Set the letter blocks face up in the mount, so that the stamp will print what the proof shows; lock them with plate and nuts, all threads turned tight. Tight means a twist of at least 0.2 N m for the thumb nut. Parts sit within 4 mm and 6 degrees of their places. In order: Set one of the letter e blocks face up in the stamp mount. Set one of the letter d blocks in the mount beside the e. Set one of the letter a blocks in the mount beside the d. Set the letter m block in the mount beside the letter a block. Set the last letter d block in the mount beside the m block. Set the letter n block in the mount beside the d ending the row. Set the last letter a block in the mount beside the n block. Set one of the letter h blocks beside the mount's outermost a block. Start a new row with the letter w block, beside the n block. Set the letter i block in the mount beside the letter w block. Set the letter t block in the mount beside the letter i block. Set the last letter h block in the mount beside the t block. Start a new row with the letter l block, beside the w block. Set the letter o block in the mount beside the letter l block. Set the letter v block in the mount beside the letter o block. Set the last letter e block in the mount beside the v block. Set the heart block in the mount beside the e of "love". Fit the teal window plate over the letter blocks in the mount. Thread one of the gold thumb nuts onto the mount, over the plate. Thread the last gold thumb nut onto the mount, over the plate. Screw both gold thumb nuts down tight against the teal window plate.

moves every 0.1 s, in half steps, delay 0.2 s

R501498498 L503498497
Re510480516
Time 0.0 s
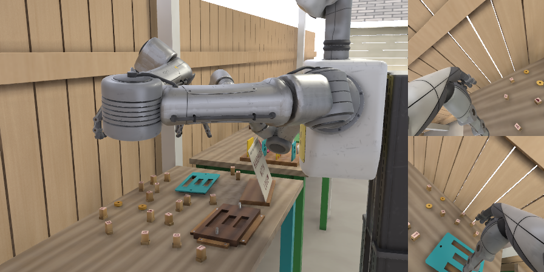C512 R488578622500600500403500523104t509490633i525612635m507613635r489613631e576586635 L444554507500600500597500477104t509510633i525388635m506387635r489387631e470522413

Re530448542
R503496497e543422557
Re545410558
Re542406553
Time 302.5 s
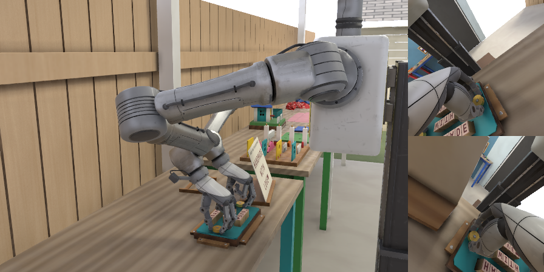C512 R529626564500600501587500452021t515531634i526568635m506569635r489547560e545532633 L508626516500600500417500555021t515469634i526432635m507431635r489454560e467532463

Rt501517495 Lt500483495
Rt501517495 Lt500483495
Rt501517495 L506498502499502502500t500483495
Rt501517495 Lt500483495
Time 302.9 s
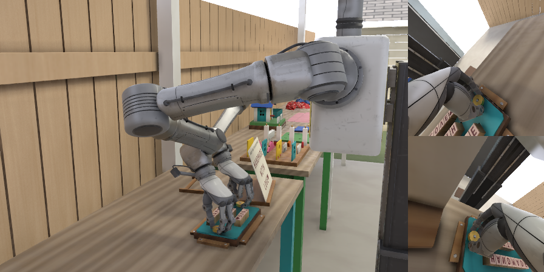C512 R529626564500600500575500434021t515532634i526568635m506569635r489547560e549532637 L508626516500600500430500571021t515469634i526432635m507431635r489454560e467532467

Rt501517495 L506498502500500500500t500483495
Rt500512497i499494499m500494498 Lt500488497i499505499m500506498
Rt500504499i500498499m500498499 Lt500497499i500501499m500502499
Rt500499500i500501500m500501500 Lt500501500i500499500m500499500
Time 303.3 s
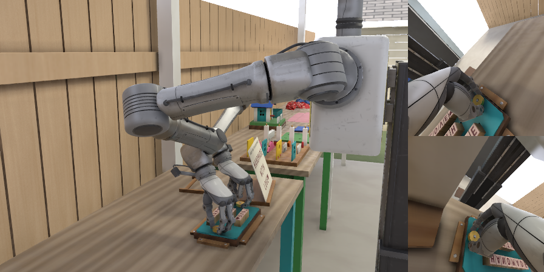C512 R529626564500600500576500435021t515531634i526568635m506569635r489547560e549532637 L508626516500600499430500572021t515469634i526432635m507431635r489454560e467532468

hold
Ri500501500m500501500 Lt500501500i500499500m500499500
Rt500499500i500501500m500501500 Lm500499500
Rt500497500i500503500m500503500 Lt500503500i500497500m500497500
Rt499493500i500507500m500508500r500498503 Lt499506500i499494500m500494500r500501504
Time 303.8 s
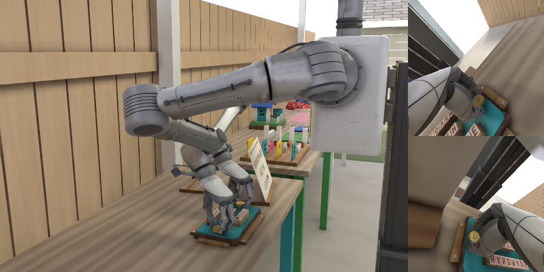C512 R529626564500600500576500435025t515529634i526570636m506571636r489547560e549532637 L508626516500600499430500572026t515471634i526429635m507429635r489454560e467532468

Rt499495500r500499505 Li499493500r500503506
Rm501503500r500499506 Lt500502500i499496500r500503507
Rr500499506 Li500499500r500501506
Rr500499505 Lr500500505
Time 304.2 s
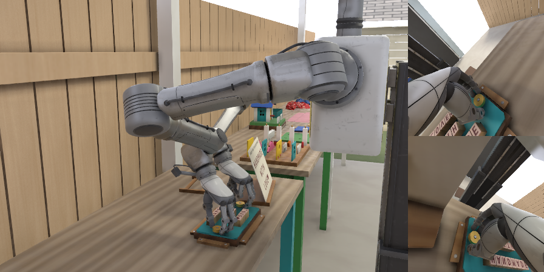C512 R529626564500600500576500435037t514524634i526576635m506578636r489546563e549532637 L508626516500600500430500572036t514476634i526424635m507424635r489455564e467532468

R501496498500496500500r500498504 L503496497500496500500
R503488497500478500500 L503488497500476500500
R503482497500452500500 L501482498500450500500r500500501
R501484496502418501500 L501486496502418501500e495496424
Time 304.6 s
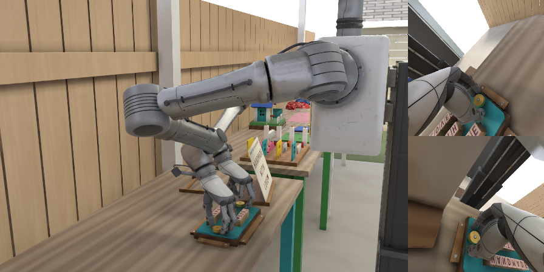C512 R529626564500600500576500435038t514523634i526577635m507578636r489544570e549532636 L508626516500600499430500571037t514476634i526422635m507423635r489457570e467532468

R501490496502394501500 L500492494502394501500e499498395
R501494496503382500500 L500496494500382500500e505500382
R500496497503380500500 L501498496501378498500
R503498500503380500500e432470411 L501498498503380500500
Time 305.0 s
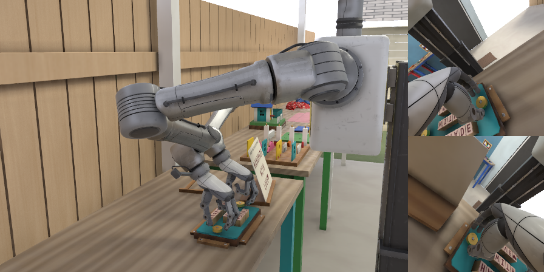C512 R529623564499600499598501482038t514523634i526577635m507577636r489543571e538529627 L508623516499600499403499526037t514476634i526422635m507423635r489457571e466531453

R504500501503384500500 L501500498502382501500
R503504500503388500500 L504504498503386500500
R503508500503390500500 L506508500503390500500e579600377
R503510500503406500500 L506510500504406501500e590616398
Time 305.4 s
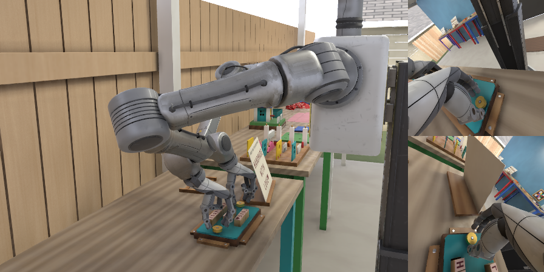C512 R529623564500600499572501569038t514523634i526577635m507577636r489543571e523521607 L508623516499600498423498436037t514476634i526422635m507423635r489457571e473535423

R503512500502430501500 L503514500503428503500e582602431
R503510503502460501500 L502510501503458503500
R502504504500484500500 L502504504502482501500
R502500504
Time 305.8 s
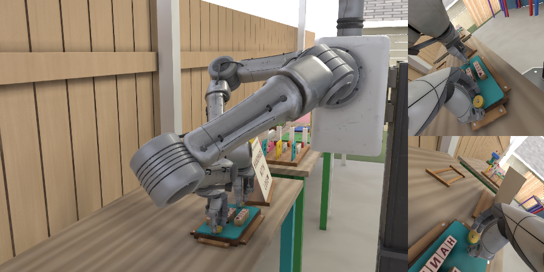C512 R529625564500600500525500597038t514523634i526577635m507577636r489543571e518519598 L508625515501600499468499405037t514476634i526422635m507423635r489457571e486551410

hold
hold
hold
Rt501503500i500497500m500496500 Lt500498500i500502500m500503500
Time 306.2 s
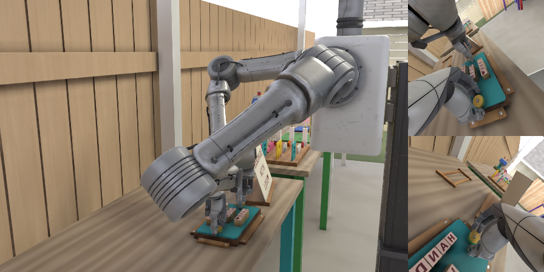C512 R529626564500600499518501598038t514523634i526577635m507577636r489543571e518518597 L508626516500600499476499403037t514476634i526422635m507423635r489457571e489555408

Rt501505500i500495500m500494500 Lt501496500i500504500m500505500
Rt501505500i500495500m500494500 Lt501496500m500505500
Rt501504500i500495500m500494500 Lt501496500i500504500m500505500
Rt501504500i500495500m500494500 Li500504501m500505500
